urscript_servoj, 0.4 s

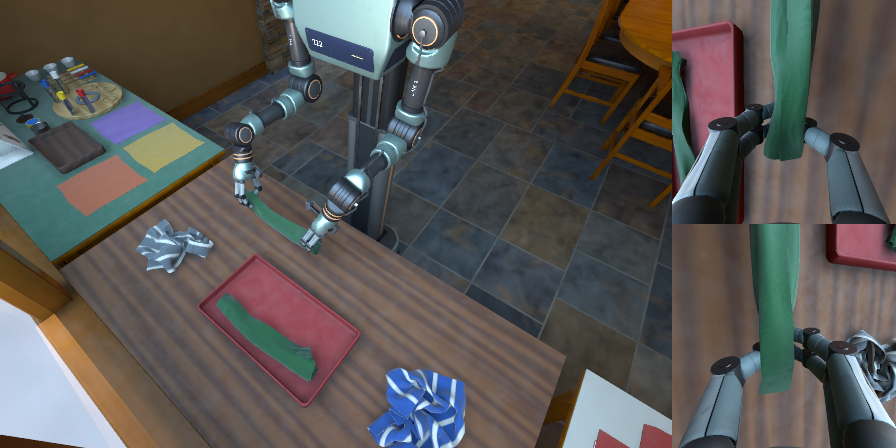R joints -9 -6 101 13 -74 -6, 439 -141 865, 31 30 -90, 95 -1 32, 1, tips 0 -8 144, 12 10 146, -12 10 146. L joints -8 -5 100 14 -74 -7, 444 138 865, 30 -31 -90, -95 1 -32, 5, tips 0 10 144, 12 -11 146, -12 -12 146. Torso joints 867. Base. Camera 871 567 1724, -49 -38 -78, -61 79 0
servoj([-0.1592, -0.0961, 1.7641, 0.2243, -1.2911, -0.1041]) # right
rq_move(253) # right
set_thumb([0.000, -0.008, 0.144]) # right
set_index([0.012, 0.010, 0.146]) # right
set_middle([-0.012, 0.010, 0.146]) # right
servoj([-0.1389, -0.0927, 1.7442, 0.2377, -1.2972, -0.1192]) # left
rq_move(245) # left
set_thumb([0.000, 0.010, 0.144]) # left
set_index([0.012, -0.011, 0.146]) # left
set_middle([-0.012, -0.012, 0.146]) # left
set_torso([0.867])
set_base([0.000, 0.000, 0.0000])

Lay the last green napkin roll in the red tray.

servoj([-0.1801, -0.0936, 1.8079, 0.2407, -1.2652, -0.1166]) # right
rq_move(254) # right
set_thumb([0.000, -0.002, 0.142]) # right
set_index([0.012, 0.004, 0.144]) # right
set_middle([-0.012, 0.004, 0.144]) # right
servoj([-0.1635, -0.0923, 1.7939, 0.2516, -1.2737, -0.1322]) # left
rq_move(255) # left
set_thumb([0.000, 0.004, 0.141]) # left
set_index([0.012, -0.006, 0.144]) # left
set_middle([-0.012, -0.006, 0.144]) # left
set_base([0.000, 0.000, -0.0001])
